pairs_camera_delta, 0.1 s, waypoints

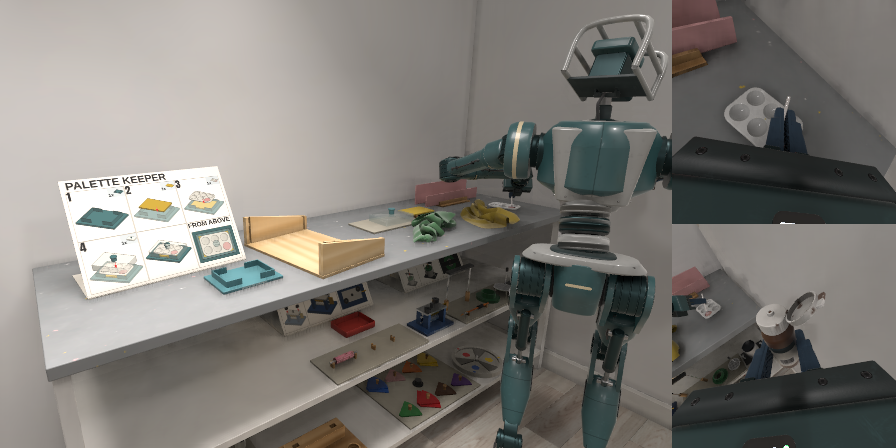R 1144 -161 1537, -8 23 97, 100 -4 9, 30. L 780 -129 1866, 16 37 92, 98 6 -20, 3. Base. Camera 447, 0 -96 -27

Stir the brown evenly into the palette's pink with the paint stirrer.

R: position x=+0 y=-1 z=+0 rotation rx=+0.0 ry=+0.1 rz=+0.3 grip=-1 | L: position x=-3 y=+9 z=+2 grip=-3 | base forward=+0 left=+0 turn_left=+0.0
